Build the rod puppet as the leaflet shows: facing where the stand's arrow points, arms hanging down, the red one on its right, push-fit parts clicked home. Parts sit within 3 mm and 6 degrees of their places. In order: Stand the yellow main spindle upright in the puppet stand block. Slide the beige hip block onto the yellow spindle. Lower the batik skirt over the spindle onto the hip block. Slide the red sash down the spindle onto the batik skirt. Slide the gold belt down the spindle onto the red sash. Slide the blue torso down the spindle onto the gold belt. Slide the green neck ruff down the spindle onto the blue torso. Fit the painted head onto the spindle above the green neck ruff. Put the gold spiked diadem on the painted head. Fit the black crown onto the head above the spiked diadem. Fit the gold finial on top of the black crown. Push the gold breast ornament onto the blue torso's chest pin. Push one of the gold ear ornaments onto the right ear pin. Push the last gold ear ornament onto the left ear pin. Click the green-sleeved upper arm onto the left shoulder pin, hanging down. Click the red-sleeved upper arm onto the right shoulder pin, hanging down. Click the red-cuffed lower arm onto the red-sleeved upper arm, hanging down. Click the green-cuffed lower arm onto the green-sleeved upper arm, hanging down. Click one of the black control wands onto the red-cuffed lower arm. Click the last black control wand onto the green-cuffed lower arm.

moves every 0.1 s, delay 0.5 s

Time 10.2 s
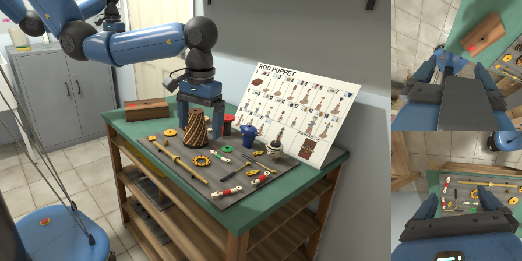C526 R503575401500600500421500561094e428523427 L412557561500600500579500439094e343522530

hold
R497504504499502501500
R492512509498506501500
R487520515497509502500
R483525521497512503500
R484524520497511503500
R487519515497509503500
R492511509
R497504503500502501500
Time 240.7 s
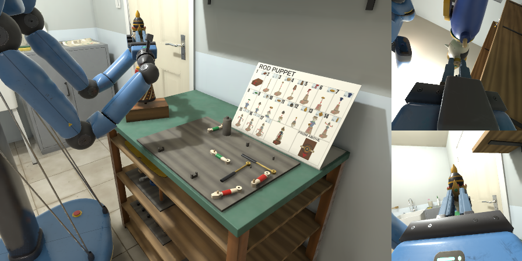C526 R445532539476451584596500527016e404602448 L440533557524452416596500528016e373598558

R501500497
hold
L499500502
hold
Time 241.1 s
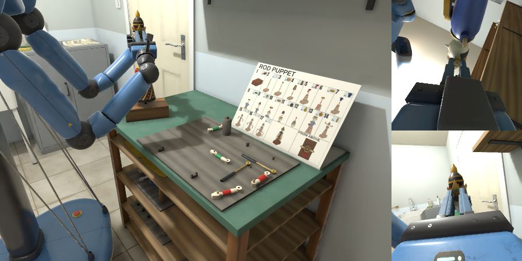C526 R445532539476452584596500527016e404602448 L439533557524453415596500527016e373597559

hold
hold
R501501496 L500500500
R502502492 L500500499
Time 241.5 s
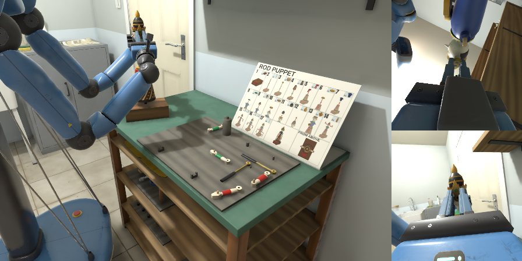C526 R445532538476453585596500527016e404602448 L439533557524453415596500527016e373597559

R502509491
R502517491
R502522491
R502522491
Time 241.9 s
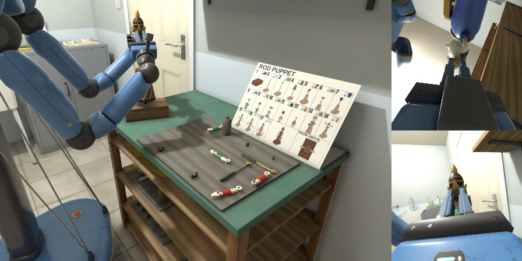C526 R445532538476453585596500527016e404602448 L439533557524453415596500527016e373597559

R502520493
R502517494
R501510496 L500500500
R500503499
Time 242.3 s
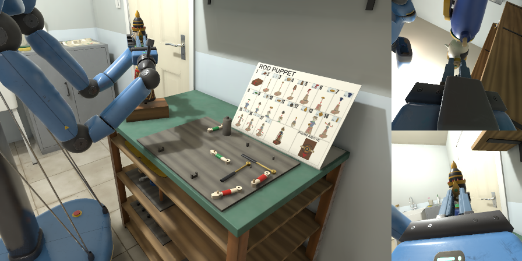C526 R446538533476453585596501527016e402604445 L439533557524453415596500527016e373597559

hold
hold
hold
hold
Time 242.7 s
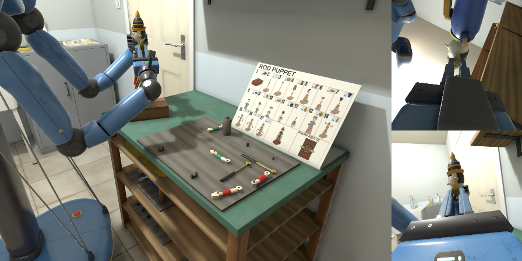C526 R447546530476453585596501527016e399605441 L439533557524453415596500527016e373597559

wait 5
R499491502
R499482504500500499500
R499475505
R498473505
R498478505
R498486505
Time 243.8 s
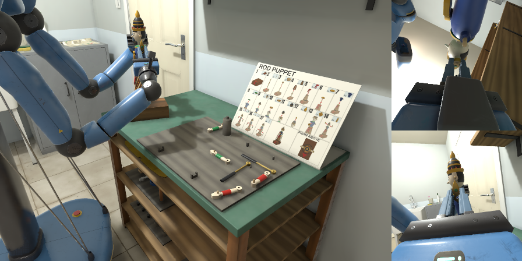C526 R447546530476453585596500527016e399605441 L439533557524453415596500527016e373597559

R498492506
R498497506
R499499504
hold
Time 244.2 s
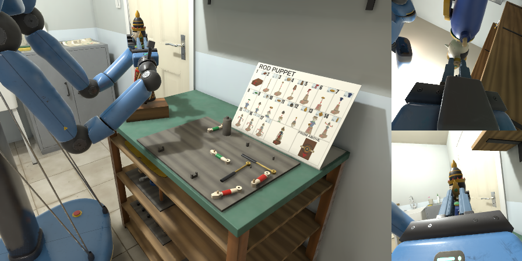C526 R447537532475453585596500528016e403604444 L440533557524453415596500527016e373597559

hold
hold
R500500500501501500500
R500500502
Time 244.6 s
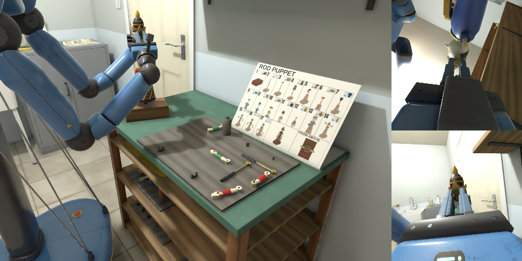C526 R446533535476453585596500527016e404603446 L439533557524453415596500527016e373597559

R499500503
R499500504
R499500504
R499499504
R499500504 L500500499
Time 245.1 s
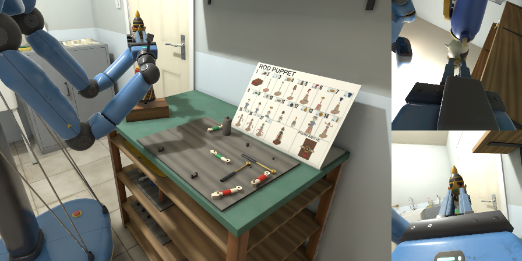C526 R446532535476452585596499527016e404603447 L440533557524453415596500527016e373597559

R499500505
R499500503 L500500499
hold
hold
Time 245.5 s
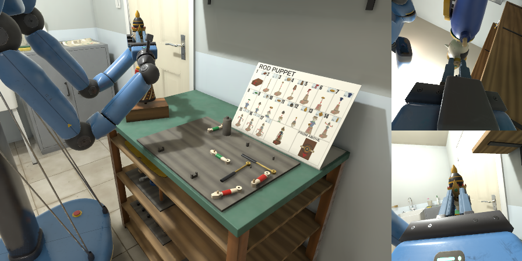C526 R445533537476452585596499527016e404602447 L440533557524453415596500527016e373597559

hold
hold
R499500503 L500500497
R499500505 L501500495
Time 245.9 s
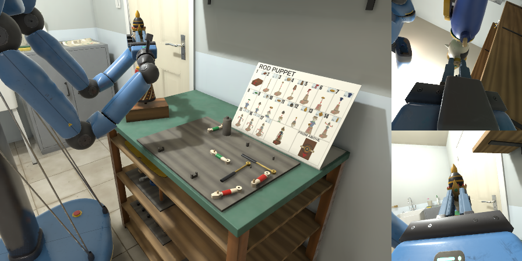C526 R445532538476452584596499527016e404602448 L439533557524453415596500527016e373597559

R498500507 L502500493
R497500508 L502500491
R497500510 L503500489
R496500512 L503500487
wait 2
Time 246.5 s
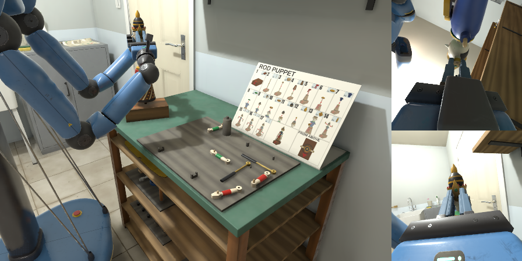C526 R445532539476452584596499527016e404602448 L440533557524452415596500528016e373597559

hold
R497500509 L503499489
R497500506 L502499492
R498500504 L501499495
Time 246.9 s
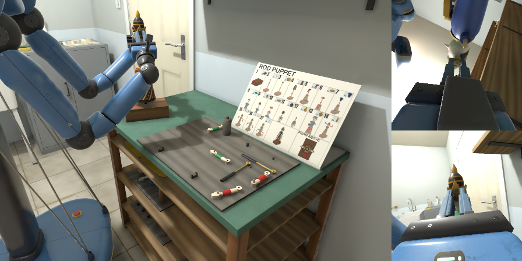C526 R445532539477451584596499526016e404602448 L439533557524451416596500528016e373598558

R499500502 L500499498
R500500499 L500500500
R501500497 L499500502
R501500497 L499500503
R501500497
hold
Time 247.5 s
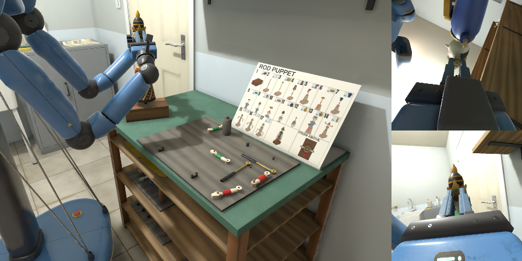C526 R445532539477451584596499526016e404602448 L440533557524452416596500527016e373598558

hold
hold
R501500498500500500512 L499500502500500500512
R500500499 L500500500
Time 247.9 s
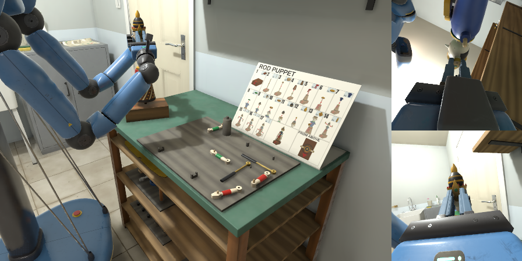C526 R445532539476452585596499527016e404602448 L439533557524453415596500527016e373597559

R500500500
hold
hold
hold
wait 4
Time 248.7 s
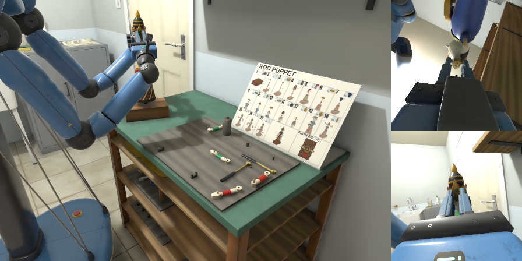C526 R445532539476452584596499527016e404602448 L439533557524453415596500527028e373597559

R504500488499500499500 L495498511
R509502478498499498500 L490494522502501500500
R514508484493497496500 L482481521506503501500
R517514494488494493500 L476470512509506503500
R518517499486493491500 L473476498509511502500
R519517500486494491500 L472490485508516501500
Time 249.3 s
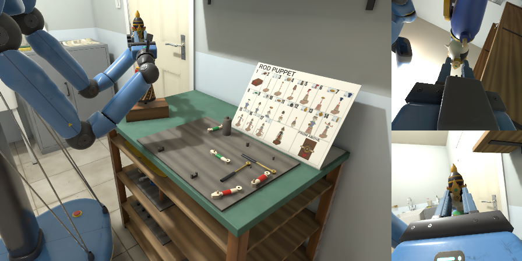C526 R445533539476452585596499527028e404602448 L440533557524453415596500527028e373597559

R520517500486494490500 L475506475505518501500
R519517500486494489500 L479517470502517500500
R519518500486495489500 L485519474500514500500
R519518501487495489500 L490515481499511500500
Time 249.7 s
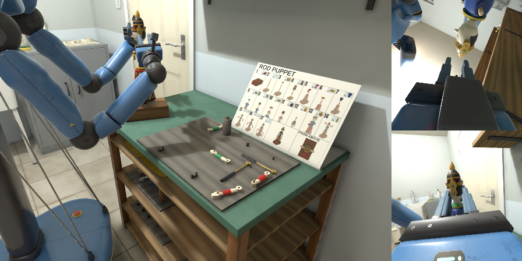C526 R450536532469463588595496532028e410600447 L432525565520461410597500522028e375592568

R520517501487495488500 L495509490
R520517500487496488500
R520518499488496487500
R520518499488496487500
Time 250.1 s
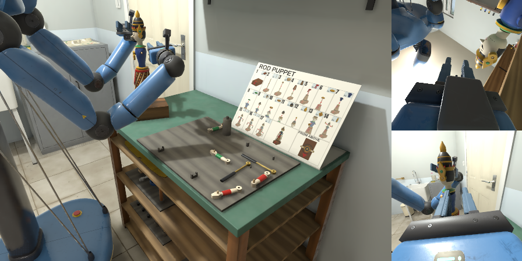C526 R459544532457488589590490542028e423593450 L421526555498468405600500498028e377592566

R521517499488496487500
R522517499489496487500
R522517499490497486500
R521517499490498486500
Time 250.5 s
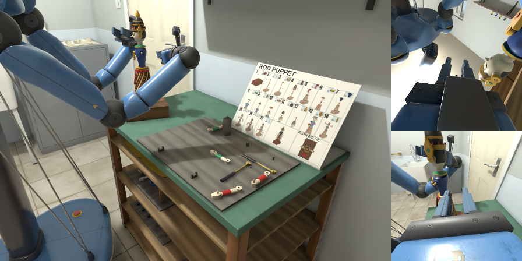C526 R468552532451513586584484551028e434583453 L419531550489467406599500488028e376595561

R521516499490498486500
R522516499490497486500
R523516499491497485500
R523516499492498485500
